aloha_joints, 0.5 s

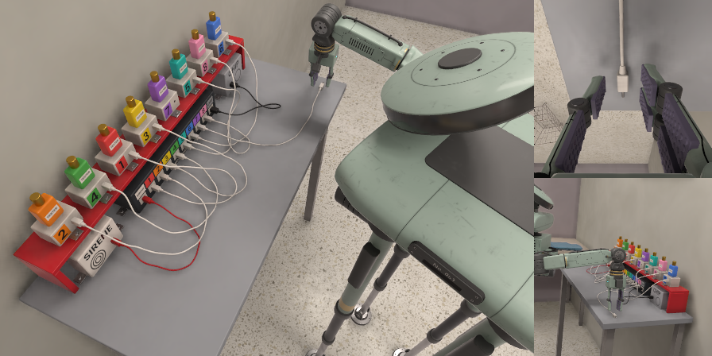R joints 86 105 -76 99 98 -99 81, 648 -307 46, 7 -15 -99, 91 42 0, 37. Torso joints 601. Base. Camera -11 538 894, 45 -40 -80, -67 -74 0
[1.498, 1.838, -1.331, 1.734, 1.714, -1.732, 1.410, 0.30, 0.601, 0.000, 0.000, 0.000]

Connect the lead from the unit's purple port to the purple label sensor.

[1.507, 1.818, -1.371, 1.764, 1.690, -1.691, 1.418, 0.21, 0.601, 0.000, 0.000, 0.000]
